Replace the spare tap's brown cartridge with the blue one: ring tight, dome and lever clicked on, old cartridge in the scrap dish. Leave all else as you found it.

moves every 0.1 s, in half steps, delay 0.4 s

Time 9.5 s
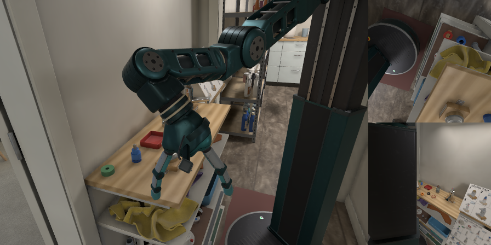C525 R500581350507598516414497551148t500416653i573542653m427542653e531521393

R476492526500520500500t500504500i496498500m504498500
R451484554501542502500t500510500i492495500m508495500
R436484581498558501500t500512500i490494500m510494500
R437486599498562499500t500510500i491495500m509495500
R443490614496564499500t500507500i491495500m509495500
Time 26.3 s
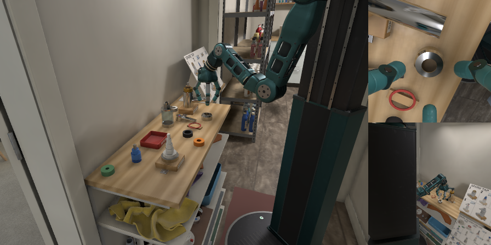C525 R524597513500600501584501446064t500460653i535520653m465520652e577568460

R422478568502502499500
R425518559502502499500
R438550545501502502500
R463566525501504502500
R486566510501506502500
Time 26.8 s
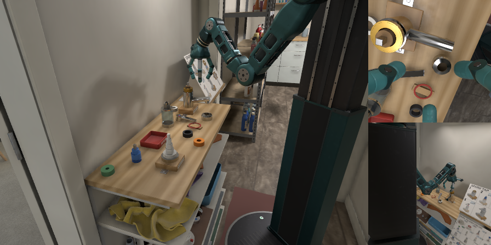C525 R514572529500600500581500441064t500460653i535520653m465520652e561556479

R498556501
R500542500502502501500
R500524500
hold
R500502500
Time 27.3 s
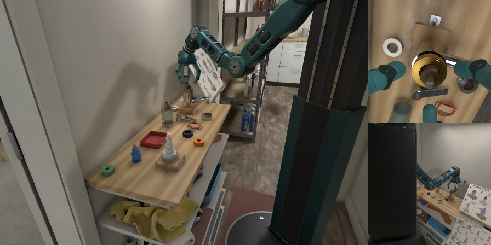C525 R501581539501600499579499439064t500460653i535520653m465520652e555550483

hold
Rt500503500i498499500m502499500
Rt500505500i496497500m504498500
Rt500505500
Rt500505500i496497500m504498500
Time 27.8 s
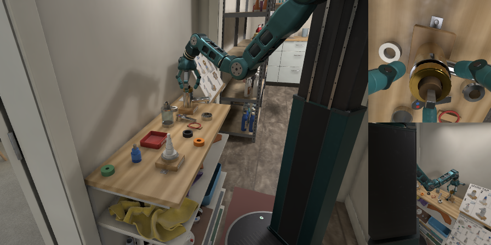C525 R501588539500600500578500438064t500460653i535520653m465520652e556552481

Rt500505500i496497500m504498500
Rt500505500i496498500m504498500
Rt500505500i496497500m504498500
Rt500505500i496498500m504498500
Rt500500499i499499500m504498500
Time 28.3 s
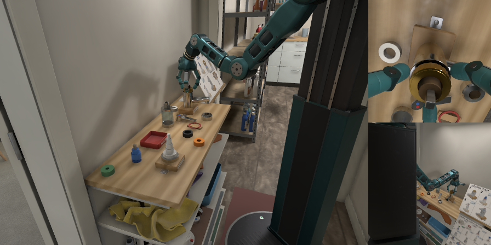C525 R501588539500600500578500438053t500466653i531518652m469518652e556552481

Rt500507497i493496497m507496497
R501500498t500517493i479488491m520488491
Rt500527488i468482482m531482482
R500500500500494500500t500529486i467481479m533481480
R501498498500456500500i467481480
R501498498500416500500t500527487
R502500499498396501500
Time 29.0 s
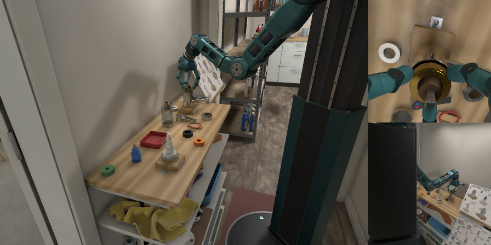C525 R501589539500600500578500438043t500471652i526515652m474515652e557552481

R502500499498390501500
R502498499500390500500
R502498499500390500500
R502500501498390501500
R502500501498394501500
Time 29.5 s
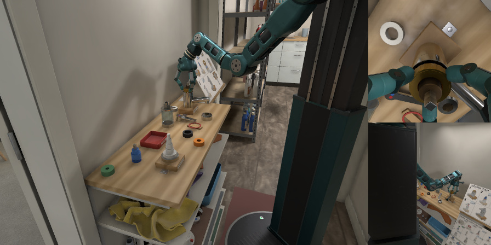C525 R501589539501600500599499483042t500472652i526515652m474515652e557550486

R501498502500406500500
R501500502500416500500
R501500502500430500500
R500498500500460500500
hold
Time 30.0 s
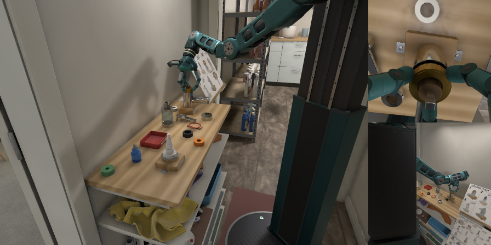C525 R501589539500600501560500580042t500472652i525515652m474515652e552535498

hold
Rt500525489i471483483m530482483
R500500500500502500500t500512496i486492494m514492494
Rt500499500i500500501m500500501
R501500502500508500500i501500500m499500500
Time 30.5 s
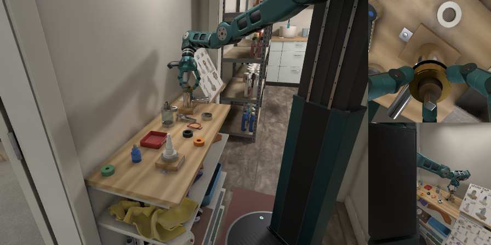C525 R501589539500600500524500597042t500472652i525515652m474515652e545521504

R501500502500536500500t500498500i501501500m499501500
R500502500500566500500t500499499i501501499m499501499
R500500500500584500500t500499500i502501500m498501500
R502500499500596500500t500499500m498501500
R502500499500604500500t500499500
R501500498500608500500m500500499
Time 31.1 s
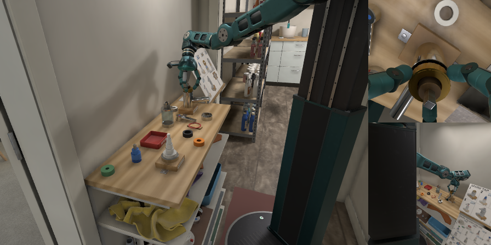C525 R501588539500600500530500595046t500469652i527516653m472516653e547525503

R499500498500608500500m501500500
R499502498501608502500
R499500498501606502500
R499500496500606500500t500499500m499500500
R499500498500588500500i501501500
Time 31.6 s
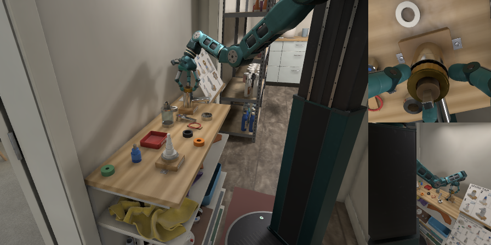C525 R501588539501600500595499532051t500467652i529517652m470517652e556544492

R499500498500546500500
hold
R500502500
hold
R500500500502500499500
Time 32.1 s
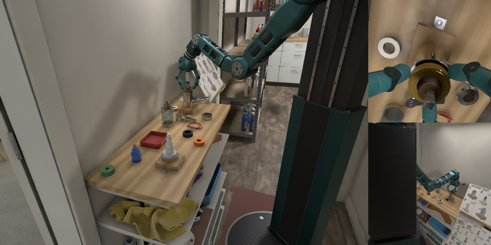C525 R501588539500600500585500448051t500466652i529517652m471517652e557552482

hold
R499500498500500500500
hold
Rt500501500i498499500m501499500
Rt500504500i496498500m503498500
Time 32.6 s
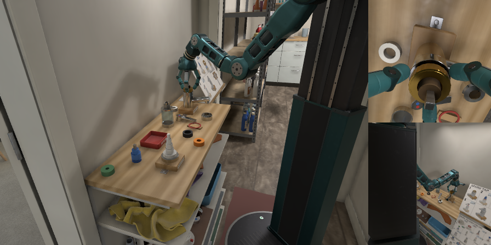C525 R501588539500600500578500438052t500466652i530517652m470517652e557552481

R502500499500498500500
Rt500504500i496498500m503498500
R500500500500496500500t500499500i501500500m504498500
R500500500500480500500t500506498i491495497m508495497
R500500500500458500500t500515495i481489492m518490493
R502500499500424500500t500522491i472484485m525485487
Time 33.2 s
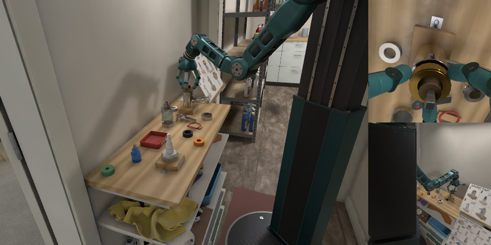C525 R501588539500600500579500438047t500468652i528516652m472516652e557552481

R500498500500396500500
R501498502500382500500t500521491i474485486
R500498500500378500500
R500498500500378500500
R501498502498380501500
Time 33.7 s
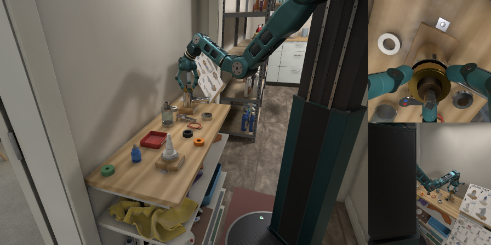C525 R501589539500600501594500466043t500470652i526515652m475515652e558551484

R500498500498394501500
R500498500500410500500
R498498501502422499500
R500498500500448500500
R500498500500478500500
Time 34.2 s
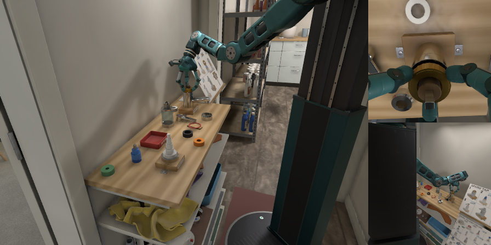C525 R501589539500600500573500568042t500470652i525515652m475515652e552537497

hold
hold
hold
Ri475484487
Ri475484487
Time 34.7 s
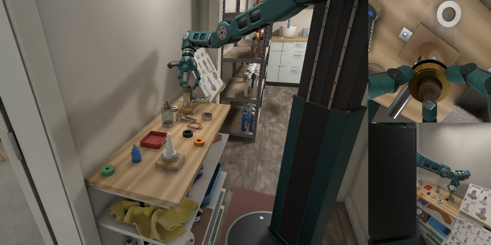C525 R501589539500600500524500597042t500470652i525515652m475515652e545520504

R500496500i475484487
Ri475484487
Ri475484487
Ri476484487
Rt500518493i479486489m521487490
Rt500508498i491494497m509494497
R500498500500502500500t500499500i500500501m500500501
Rt500499500i501501500m499500500
R500498500500504500500t500498499i501501499m499501499
R500500500500530500500i501501499m499501499
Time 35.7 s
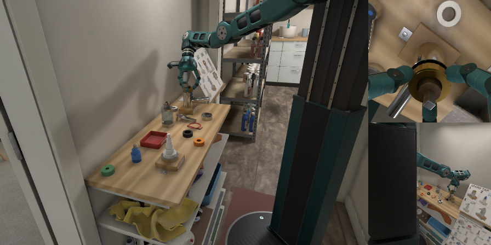C525 R501588539500600500524500597042t500470652i525515652m475515652e545520504

R500500500500560500500t500499499
R501502498500580500500t500499500m499500500
R501500498500594500500
R501500498500604500500
R501500498501608502500t500501500
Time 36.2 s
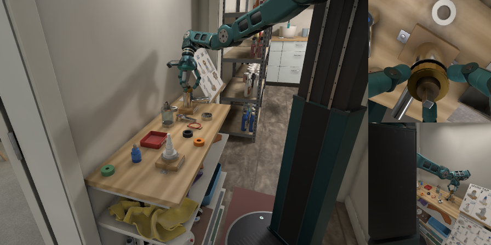C525 R501588539500600500539500592048t500467651i527516652m472516652e546523503

R501502498501608502500t500500501i502501500m499501500
R499502498500606500500
R499500498500606500500t500499501
R499500498500608500500t500499500
R499500498500594500500t500499500
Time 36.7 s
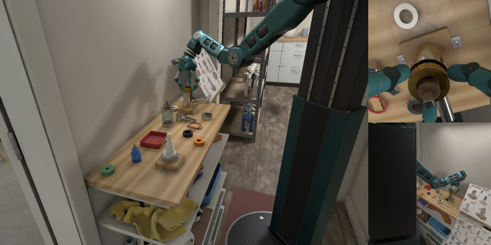C525 R501588539500600500593499536049t500466651i528516652m471517652e555543493

R498500499501554502500m499500500
R498500501502518499500i501500500
hold
hold
hold
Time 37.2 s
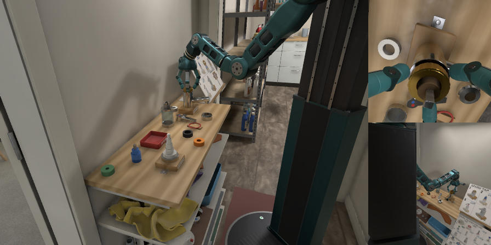C525 R501588539500600500583500444052t500465652i530517652m470517652e557552482

hold
R501500498
hold
R501502498
hold
hold
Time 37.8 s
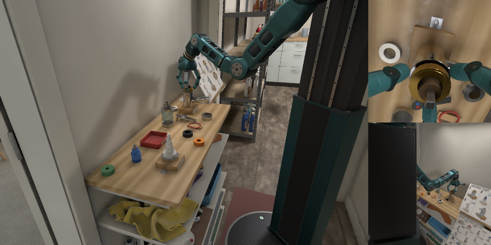C525 R501588539500600501578500438053t500465652i530517652m470517652e557552481

R498498501t500501500
R498498501500498500500t500505500i497498500m504498500
hold
R500500500500494500500t500504500
R500500500500478500500t500499500i497498500m504498500
R500500500498456501500t500501500i499500500m501500500
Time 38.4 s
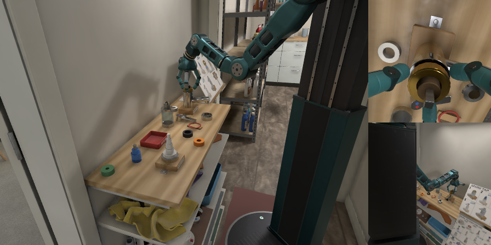C525 R501588539500600500578500438053t500465652i530517652m470517652e557552481

R502500499498422501500t500509497i489494496m510494496
R501498502500394500500t500518494i479488491m520489491
R501498502500380500500t500523490i473484486m526485486
R499498502500378500500t500522491i474485487
R499498502501378502500
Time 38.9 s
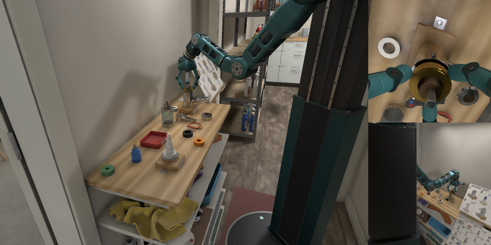C525 R501588539501600500588500452047t500468653i528516652m474515652e557552483

R499496502499382502500
R499496502498396501500
R499498502499414498500m525486487
R497498503500424500500
R498496501500448500500
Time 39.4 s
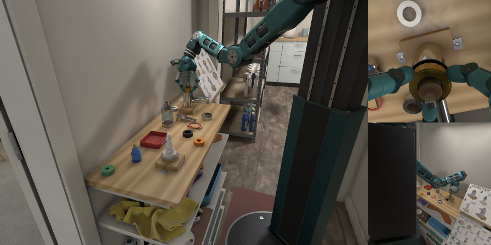C525 R501589539501600501585499553042t500471652i526515652m475514651e554541495

hold
hold
hold
Rt500513495i484491493m516491493
Rt500502499i497498499m503498499
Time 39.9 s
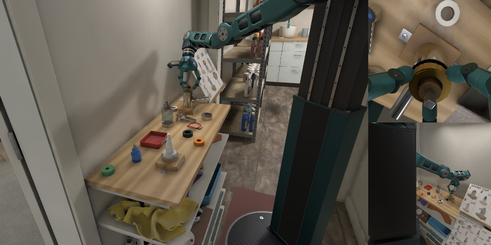C525 R501588539499600500526500597042t500471652i526515652m475514651e545521504

R498498501502502499500t500499500i501500500m499500500
R498498501500508500500t500499500i501501500m499501500
R498498501500534500500t500499500i501501500m499501500
R500500500500564500500t500498500i502501500
R502502499500582500500i501501500
R502502499500594500500
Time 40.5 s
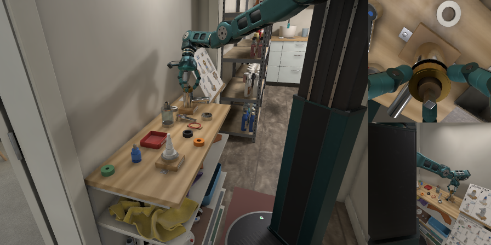C525 R501588539500600500525500597046t500469652i527516652m473516652e545521504

R501500498500604500500
R501500498500608500500
R499500498500606500500
R499500498500606500500
R499502498500608500500
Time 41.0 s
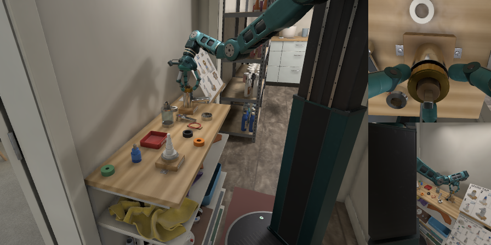C525 R501588539500600500574500567050t500467652i529517652m471516652e552537497

R499502498500608500500
R499500498500590500500
R498500499502550501500
hold
Rm499500500
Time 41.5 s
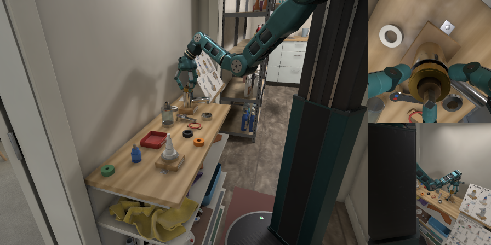C525 R501588539500600500594500465049t500467652i529517652m472516652e557550485

R502500499
Rt500504500i497498500m503498500
R502500499499498498500
Rt500504500
R502500499500498500500t500502500
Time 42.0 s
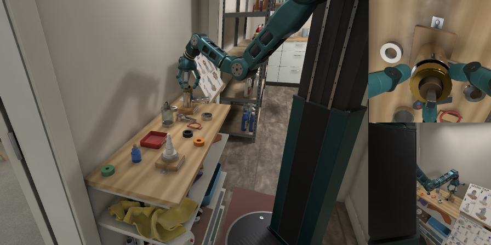C525 R501588539499600501578501438050t500467652i529517652m472516652e557552481

R502500499500490500500t500510496i487493495m513493495
R502500499500472500500t500518493i477487490m522487490
R502498499498446501500t500522490i474485486m526485486
R502498499498412501500t500521491i475485487
R502496499500388500500
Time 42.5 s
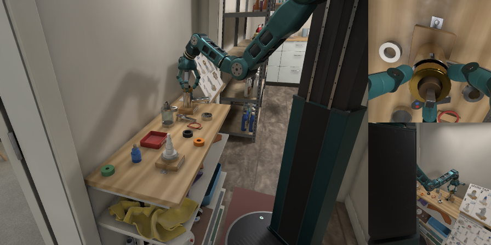C525 R501588539500600501579500439046t500469653i528516652m473516652e557552481

R502494499500378500500t500520492
R502494501500378500500
R501494502500378500500
R501494502498382501500
R501494502498396501500
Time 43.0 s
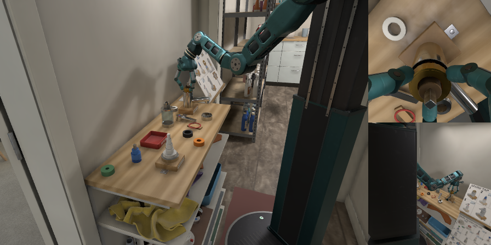C525 R501588539501600501600499506042t500471652i526515652m475515652e557549487

R501494502498410501500
R501494502500430500500
R500494500500464500500
hold
R501494502500498500500
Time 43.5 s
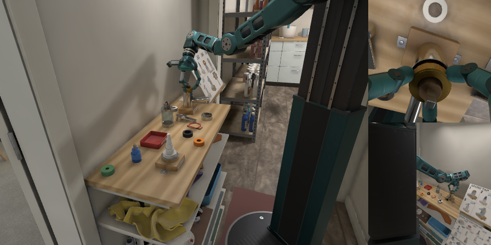C525 R501588539500600500546500589042t500471652i526515652m475515652e549531500

hold
hold
R500496500500502500500t500511496i485492494m515492494
R500498500t500501500i498499500m502499500
R500498500500502500500t500499500i501500500m499500500
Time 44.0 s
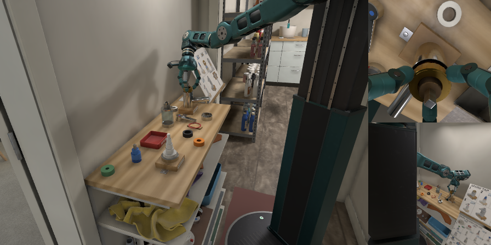C525 R501588539500600500524500597042t500471652i526515652m475515652e545521504

R500500500502508499500t500499500i501501500m499501500
R500502500500536500500t500499499i501501499m499501499
R500502500500564500500t500499499
R502502499500584500500i501501500m499500500
R502500499500596500500
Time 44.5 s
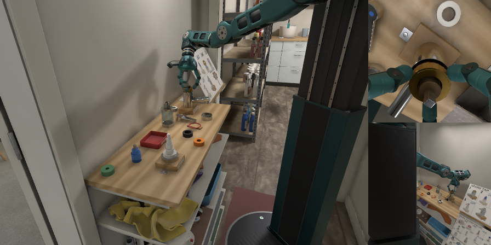C525 R501588539500600500525500597045t500469652i527516652m473515652e545520504

R501500498500604500500
R501500498501608502500
R501502498501608502500
R499500498500608500500
R499500498500608500500
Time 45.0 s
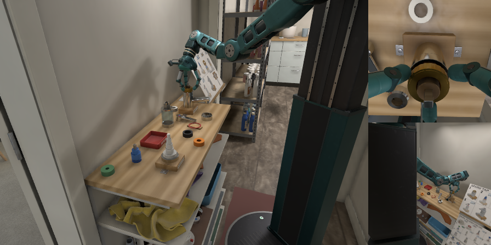C525 R501588539501600501575499566049t500467652i528516652m471517652e552537497

R499500498500606500500
R499500498501586502500t500499501
R498500499501546502500
Ri501501500m499500500
Rt500499500
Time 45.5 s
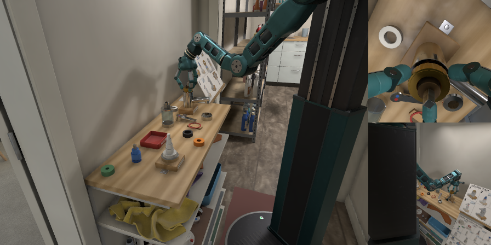C525 R501588539500600500593500464049t500467651i529517652m471517652e557550485

hold
R502500499t500505500i497498500m504498500
Rt500504500
R502500499499498498500t500504500
Rt500501500i501500500m500500501
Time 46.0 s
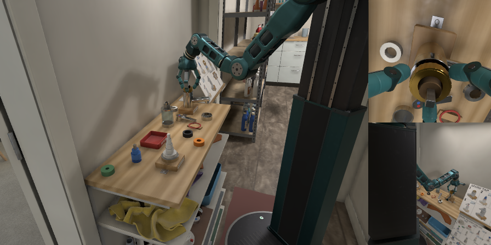C525 R501588539499600500578501438051t500466652i529517652m471517652e557552481

R500500500500488500500t500508497i491495497m509495496
R500500500500470500500t500516494i481489492m520489491
R502498499500442500500t500522490i473485486m527484485
R502498499500410500500t500521491i475485487m526485486
R502496499500386500500
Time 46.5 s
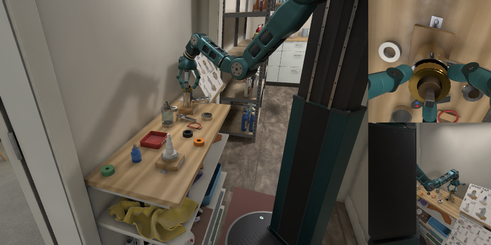C525 R501588539500600500579500439047t500469653i528516652m473516653e557552482

R502494501500378500500m525485487
R502494501498378501500
R502494501498378501500t500520492
R501494502499384502500
R501494502498400501500
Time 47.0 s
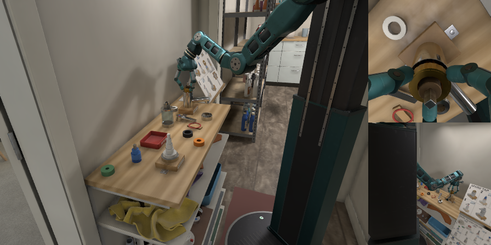C525 R501588539501600501600499497042t500471651i526515651m475515652e557549488

R501494502500410500500
R501494502500434500500
R500494500500468500500
hold
hold
